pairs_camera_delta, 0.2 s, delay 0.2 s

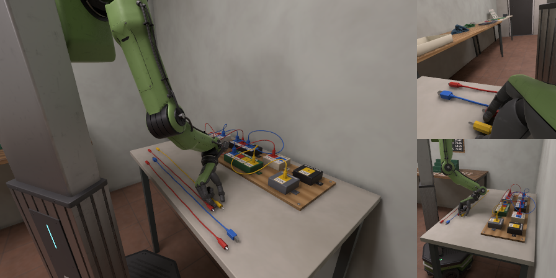R 32 215 677, 47 86 -20, -73 26 -63, 13, tips 15 27 124, 16 66 125, 7 43 74, -10 40 66. Base. Camera 1258, -2 -93 -36

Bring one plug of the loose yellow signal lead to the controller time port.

position x=+0 y=+3 z=+2 rotation rx=+0.2 ry=-0.1 rz=+0.1 grip=+1 thumb thumb_x=+0 thumb_y=+0 thumb_z=+0 index index_x=+0 index_y=+0 index_z=+0 middle middle_x=+0 middle_y=+0 middle_z=+0 ring ring_x=+0 ring_y=+0 ring_z=+0
